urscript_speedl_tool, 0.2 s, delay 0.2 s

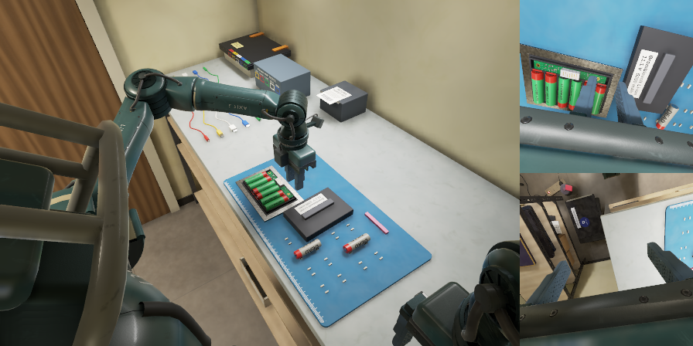R 150 395 83, 0 100 0, -48 0 88, 110. L 30 565 574, 0 100 0, 50 0 -87, 28. Base. Camera 634, -7 68 73, 99 10 0

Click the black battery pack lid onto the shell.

speedl(in_tool([0.000, 0.000, 0.000, 0.00, 0.00, 0.00]), a=5) # right
rq_move(0) # right
speedl(in_tool([0.021, 0.131, 0.027, -0.01, -0.01, -0.02]), a=5) # left
rq_move(190) # left
set_base([0.000, 0.000, 0.00])
